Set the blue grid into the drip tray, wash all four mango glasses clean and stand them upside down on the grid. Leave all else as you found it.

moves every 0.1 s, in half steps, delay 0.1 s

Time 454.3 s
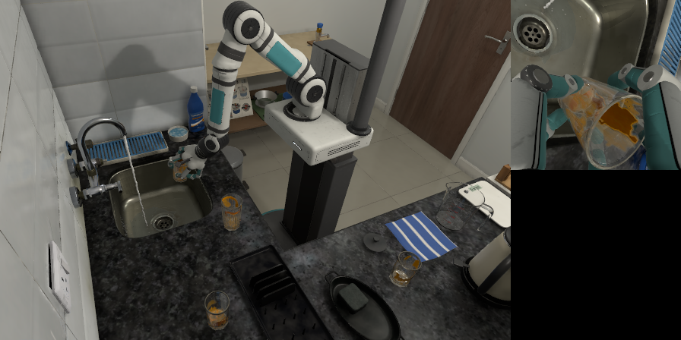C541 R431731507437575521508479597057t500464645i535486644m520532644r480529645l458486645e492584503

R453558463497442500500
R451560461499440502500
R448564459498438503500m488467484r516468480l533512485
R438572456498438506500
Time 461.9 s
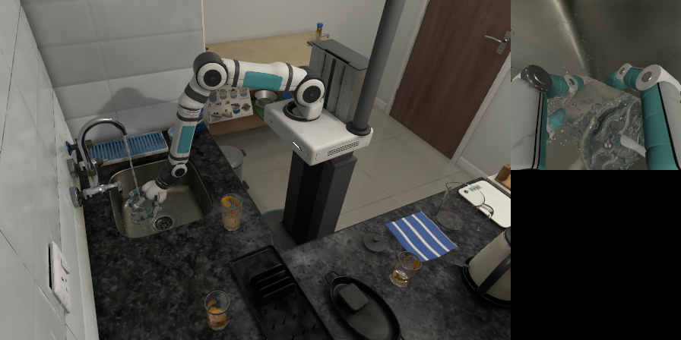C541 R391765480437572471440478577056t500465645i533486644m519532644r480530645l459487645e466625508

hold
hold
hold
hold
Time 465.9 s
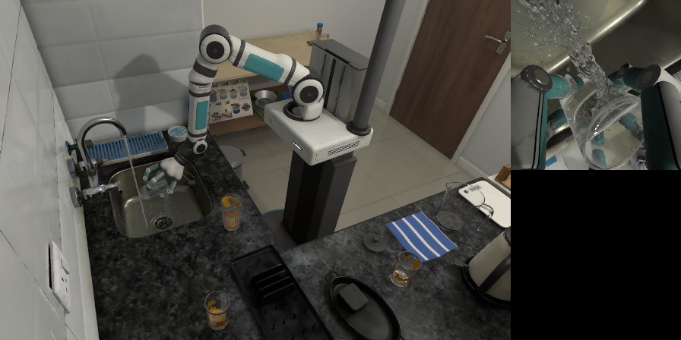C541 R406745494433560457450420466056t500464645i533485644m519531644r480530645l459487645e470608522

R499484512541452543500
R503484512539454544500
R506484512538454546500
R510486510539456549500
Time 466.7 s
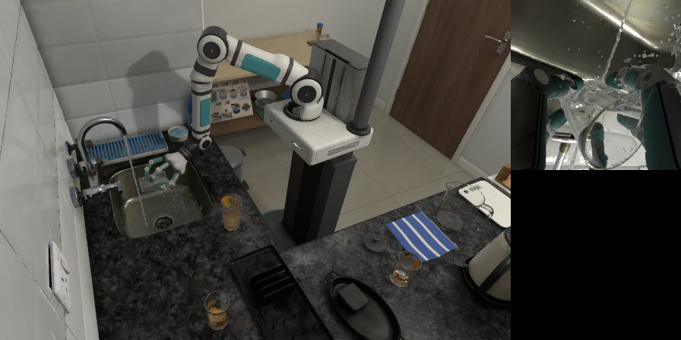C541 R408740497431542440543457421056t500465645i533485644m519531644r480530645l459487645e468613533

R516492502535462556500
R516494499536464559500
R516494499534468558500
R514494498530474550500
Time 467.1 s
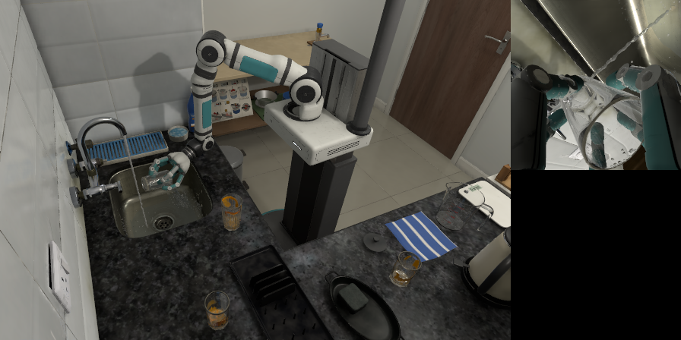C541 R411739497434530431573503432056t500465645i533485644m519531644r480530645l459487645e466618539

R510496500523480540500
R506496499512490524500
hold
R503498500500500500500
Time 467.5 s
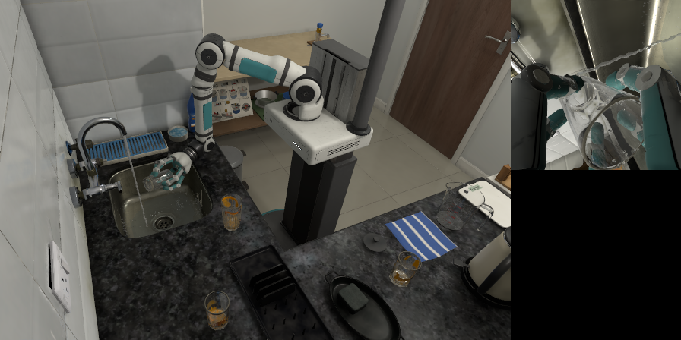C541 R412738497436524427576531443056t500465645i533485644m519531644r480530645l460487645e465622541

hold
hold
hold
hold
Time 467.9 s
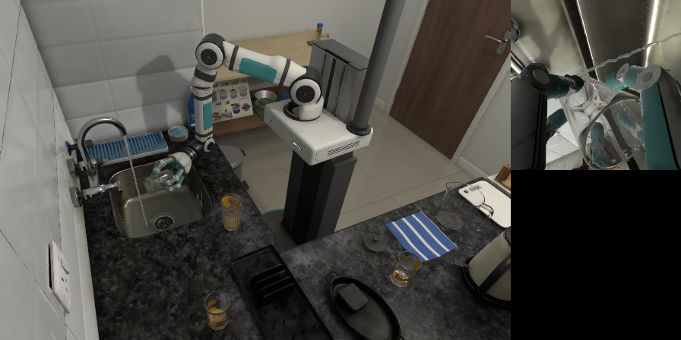C541 R412738497436524427576530443056t500465645i533485644m519531644r480530645l460487645e465622541

hold
hold
hold
hold
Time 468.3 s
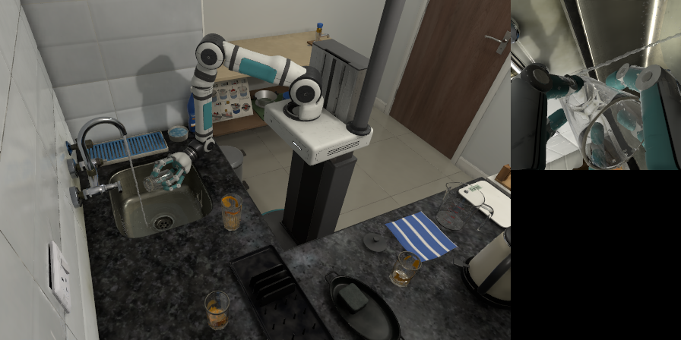C541 R412738497436524427576530443056t500465645i533485644m519531644r480530645l460487645e465622541

hold
hold
R524480518505498494500
R548462536510494487500
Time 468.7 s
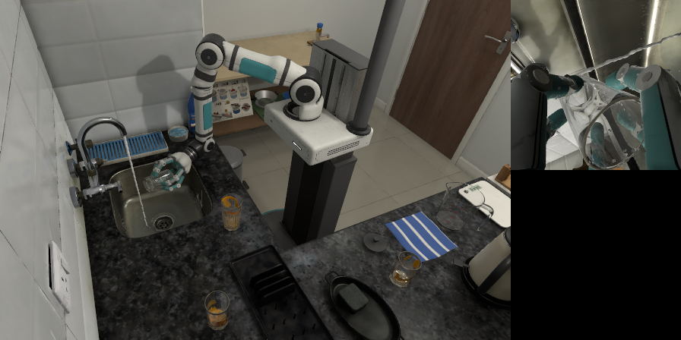C541 R413738497436525427577530443056t500465645i533485644m519531644r480530645l460487645e465622541

R568448556513494482500
R584446568518494479500
R595452573522492481500
R599464574522492484500
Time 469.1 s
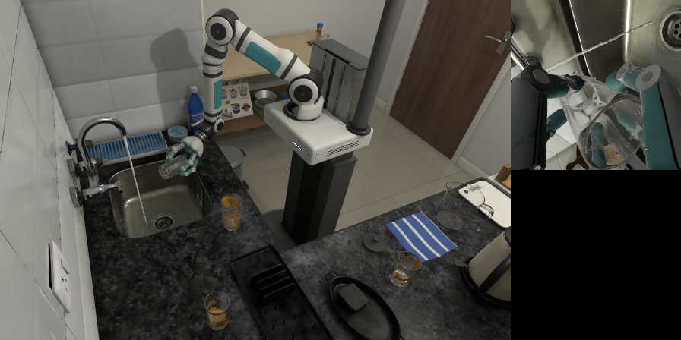C541 R429728510444542429583525450056t500465645i533485644m519531644r480530645l460487645e474603550

R598482573522492487500
R591500565520490490500
R564522545515492494500
R533538522510496497500t500525488i468514483m482470483r519470482l535511484
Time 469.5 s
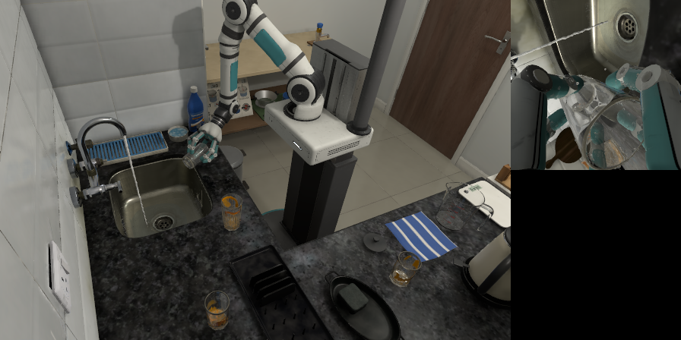C541 R449726525452557433588525459056t500465645i533485644m519531644r480530645l460487645e488590560

R513540510t500523490i472513486m484473486r517473485l531510487
R505530504t500520492i475512488m486475488r516476487l528509489
R503514500t500519493i477511490m487477489r515477488l526508490
Rt500518493i478511491m488478490r514479489l525507491
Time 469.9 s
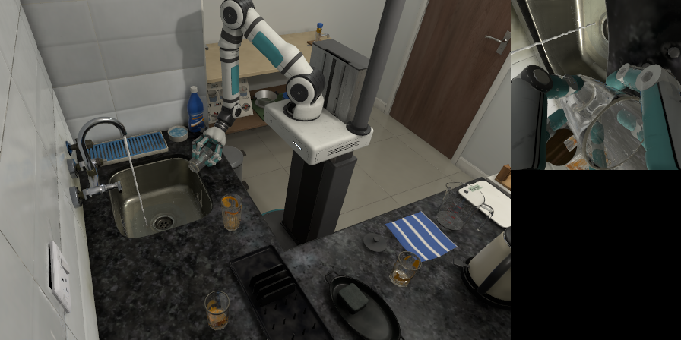C541 R451734527453559434588525460056t500464645i534486644m519532645r480530645l459487645e486595565

Rt500517494i480510492m489479492r513480491l523507493
Rt500515495i481510493m490481493r511482492l521506494
Rt500514495i483509493m491482493r510483493l519506494
Rt500513495i484508494m492484494r509484493l517505495
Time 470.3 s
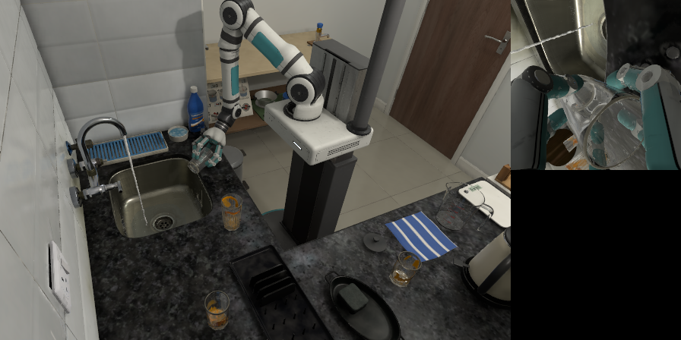C541 R451734527453559434588525460057t500464646i534485645m520532645r480530645l459487646e486595565

Rt500511496i486508495m493485495r508486494l515505495
Rt500510496i488507496m494487496r507487495l513504496
Rr507488495
Rt500509497i489507496m494488496r506489496l512504497
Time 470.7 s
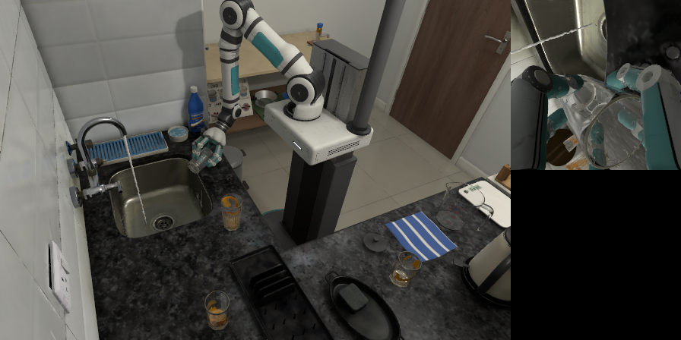C541 R451734527453559434588525460058t500464646i535485645m520532646r480530646l459487646e486595565

Rl511504497
hold
hold
Rm495489496r506490496l511503497
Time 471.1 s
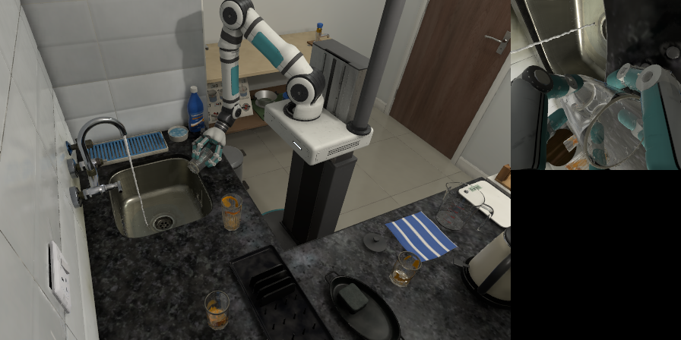C541 R451734527453559434588525460058t500464646i535485645m520532646r480531646l459487646e486595565

Rt500506498i493504498m497493498r504493498l507502498
R503496500t500501500i498501500m499498500r501498500l502501500
R503494500t500499500i501500500m500500501r499500500l499500500
R502492501m501500500
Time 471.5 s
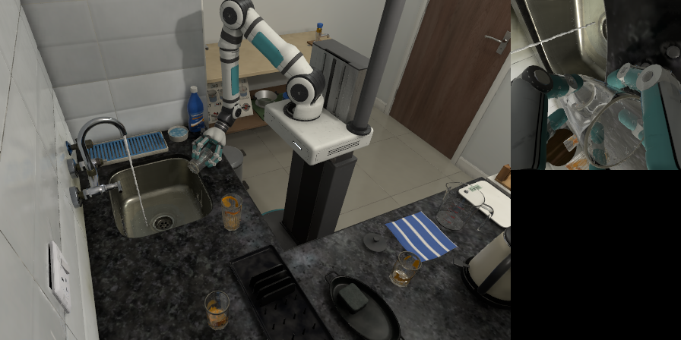C541 R451734527453559434588525460060t500463646i535485646m520533646r479531646l458487646e486595565

Rt500499500i501500500r500501500l499499500
R503494500t500499500m501500499r500501500l498499500
R503494500t500496500i503499500m502503500r498503500l496499500
R503494500t500491500i509499500m506506500r494507500l492498500
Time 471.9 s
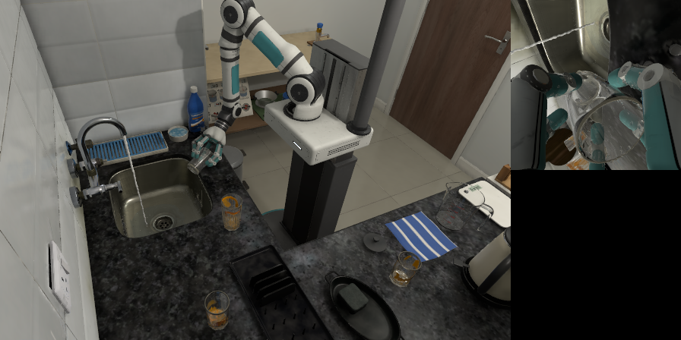C541 R451733527453559434588526460062t500462646i537484646m521534646r479532646l458487646e487594565

R503494500t500488500i514498500m509508500r492509500l490496500
R502494501t500487500i518498500m509509500r491510500l488496500
R500494500t500488500i514498500m509509500r491510500l488496500
R501494498t500488500i511498500m509511500r492510500l488496500
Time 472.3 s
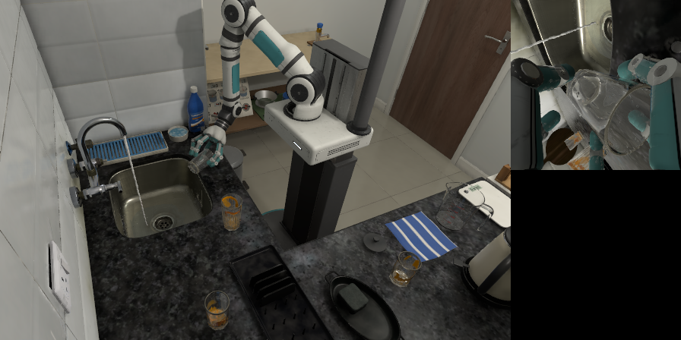C541 R451732527453559434588525460088t500448646i551483646m530543646r471541646l447483646e487593564

R503494500i510498500m506508500l492497500
R502494501i509498500m506507500l497499500
R500496500i508498500m505506500
R500496500m505504500r499501500l502500500
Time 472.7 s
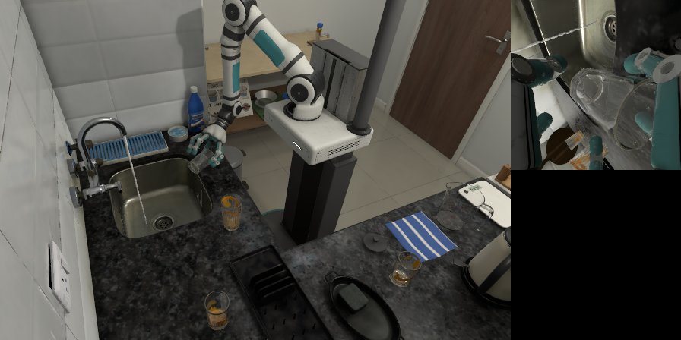C541 R451730527453559434588525460107t500438646i559481646m535550646r464549646l438480646e488592564

R507494508i506499500m504504500l503501500
R523490530m504503500
R535482551501500498500t500502500i498501500m499498500r501499500l502501500
R532474564507498498500r502497500l503501500
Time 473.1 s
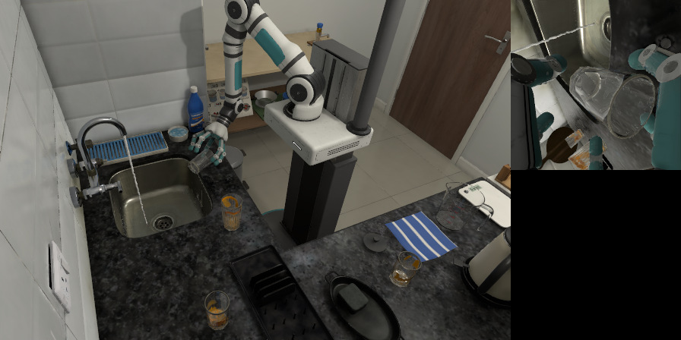C541 R454729531454559434588525460111t500438646i564480646m539553646r464550646l440481646e490591566

R508466563517496498500t500508500i488504500m492490500r507491500l511503500
R460454550535498496500t500501500i498500500m499499500r500499500l502501500
R420446533550504497500i498500500m499499500r499501500l501500500
R402452507558512499500l496499500
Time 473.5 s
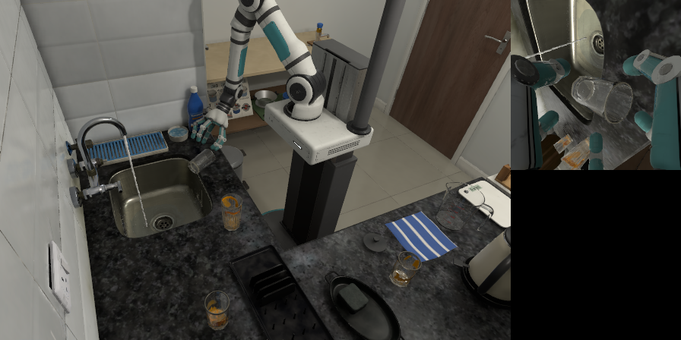C541 R451721544455572446589530467099t500443647i557482646m535548646r467545647l446482646e501580565

R404464488563518499500t500498500
R435474467560518493500
R477486450555518483500
R497486448553516479500
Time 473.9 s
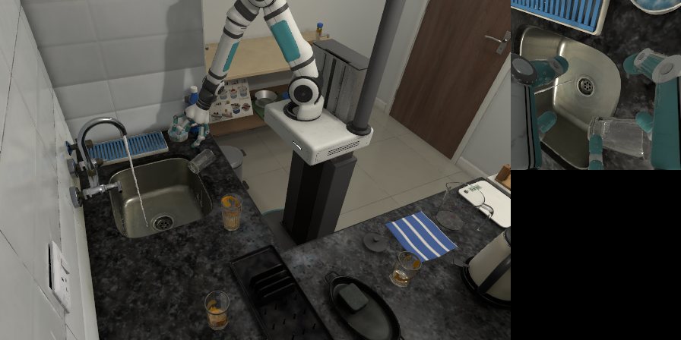C541 R434715541455589488587540472103t500440646i557481646m535549646r465548647l443482646e507569542

R495478456556514479500
R494476465553512479500
R506490469538510473500
R519504472526508465500
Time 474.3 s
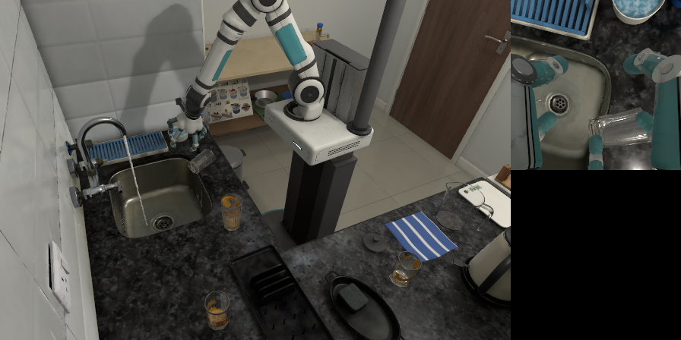C541 R434711533471592527591536478104t500440646i557481646m535549646r465548647l443482646e508568525

R524510471521508461500
R531520458521510448500
R538534449521514436500
R534538451518516439500
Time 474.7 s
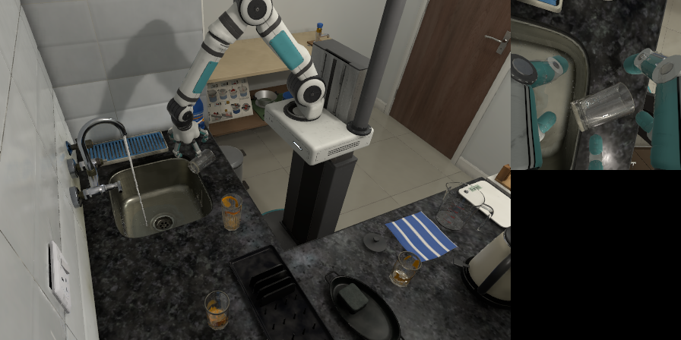C541 R441714525505590544597506475104t500440646i557481646m535549646r465548647l443482646e498575516

R524530465517516453500
R515516484510510473500
R507506498503504490500
R502498504501502498500
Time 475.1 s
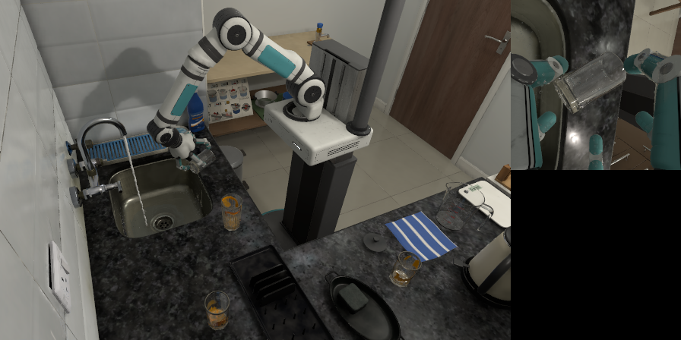C541 R446720518535579551592481466104t500440646i557481646m535549646r465548647l443482646e484590507

R500498503
R500502503
R501520508503500500500
R504544515506498495500
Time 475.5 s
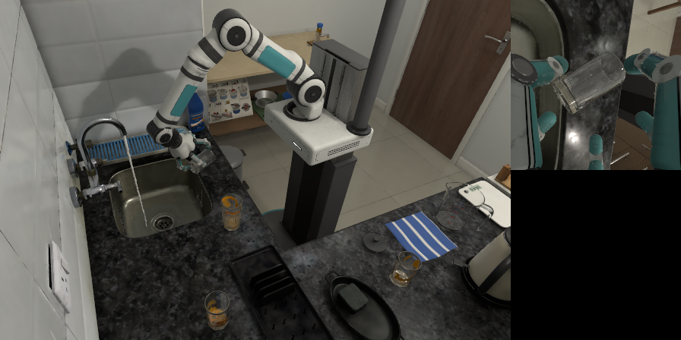C541 R446720519535578551592481465104t500440646i557481646m535549646r465548647l443482646e484591507

R507554518508498493500
R508552516508500496500t500501500i499501500m499499500r501499500l501500500
R509544514508500496500t500505500i495502500m497496500r503496500l505501500
R509534512505500496500t500508500i492503500m495493500r505493500l508502500
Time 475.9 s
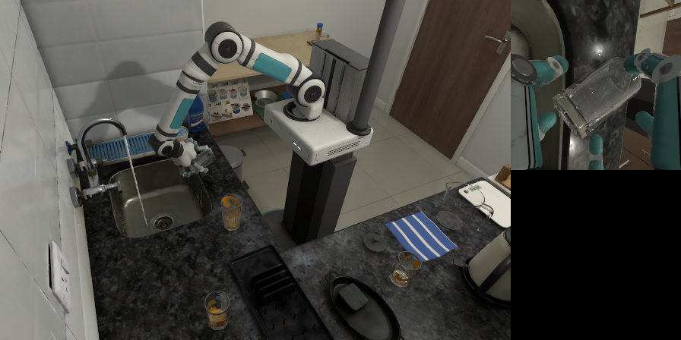C541 R447732522539573556591479464103t500440647i557481646m535548646r465548647l443482646e478600506

R507520508t500510500i490503500m494491500r506491500l510503500
Rt500511500i489503500m493491500r507491500l511504500
Rt500511500i489504500m493491500r507491500l511504500
Rt500512500i489504500m500501500r507490500l503501500
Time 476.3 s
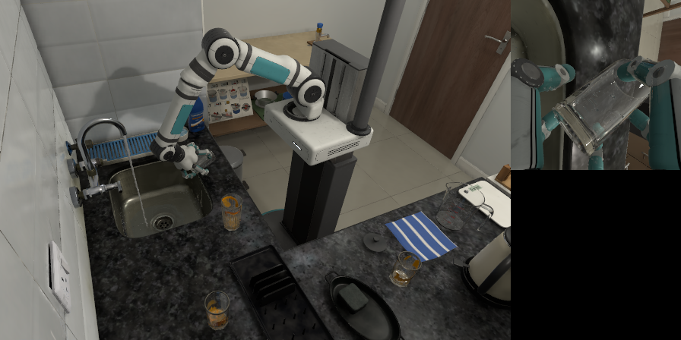C541 R448735523540572557591479464081t500452647i546485646m529540647r472538647l453484646e475604505

Rt500512500i501500500r507490500l499500500
Rt500504499i497501499m498497499r502498499l503501499
R502500501500500500500t500506497i485505496m490485496r506491496l517505496
Rt500514493i470510489m481473489r515480488l531510489
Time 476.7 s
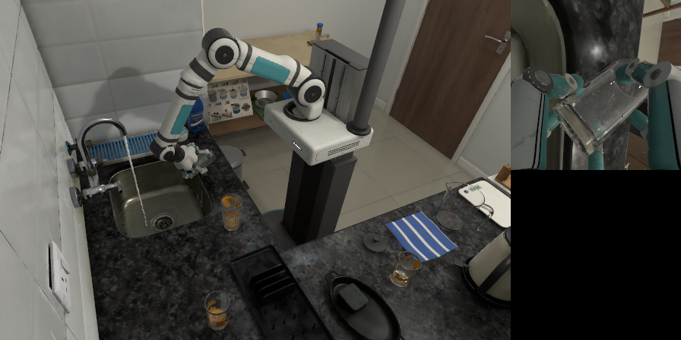C541 R448735523540572557591479464067t500463646i545485647m529540646r478531646l452484647e475604505

Rt500524487i458514479m474463480r522470479l543514480
Rt500523489i458515479r520472481l538513482
Ri460518479m479463481l533511484
Rt500521490i463521480r516470482l530510486
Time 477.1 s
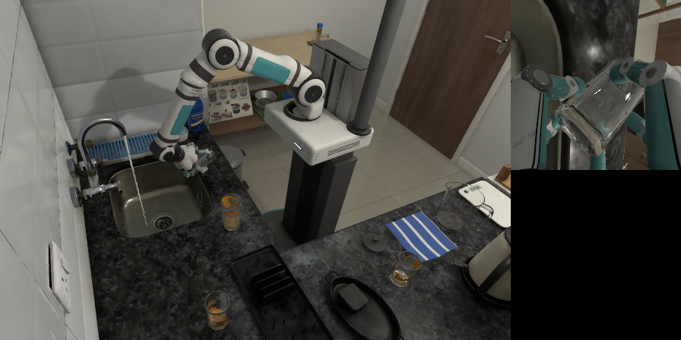C541 R448734523541570558590478463059t500467644i540481645m523539645r482530644l462488645e475605505

Ri464522480m482462481r515470482
Ri465523480l531509486
hold
Ri465525480m483461481r514469482
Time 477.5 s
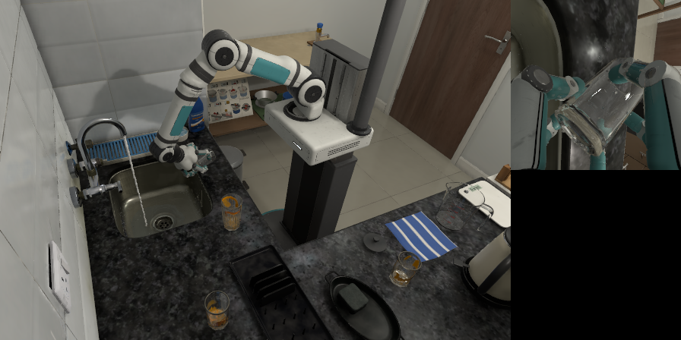C541 R448735523541570559590478463059t500467644i540481645m523539645r482530644l462488645e475605504

hold
Ri465527479m485460480
R500502500
R498482499490498507500i466528479m486459480r513469482
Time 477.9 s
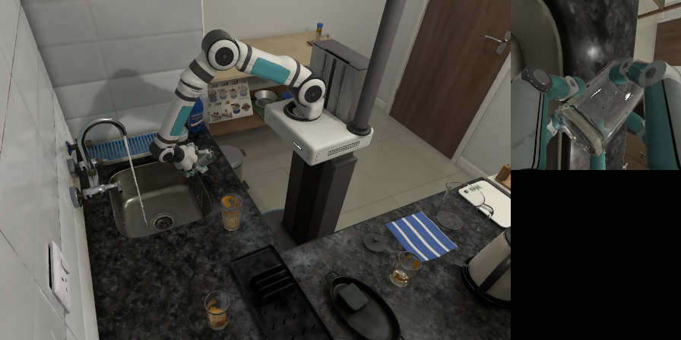C541 R448735523541570559590478463059t500467644i540481646m523539645r482529644l463488645e475605504

R494456495483498512500
R485436494477502520500i468528480m488460481r513468482l528508486
R475424496478508526500i470525481m490464483l527508487
R448426503484520535500i471522482l525509488
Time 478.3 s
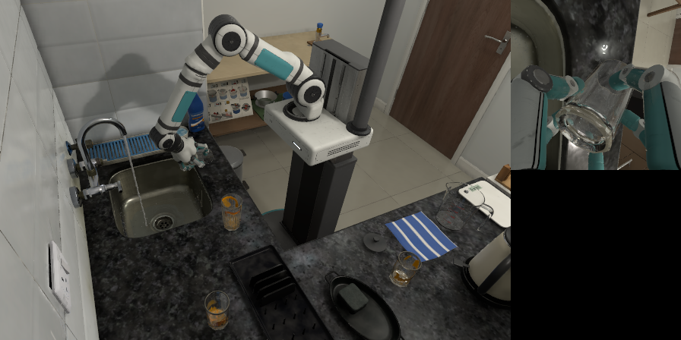C541 R445725522533580551592484465056t500466644i536487645m520533645r480528644l465488644e481595507

R416442509489534544500
R394460516494542548500
R387472521497546548500
R386480522497548548500
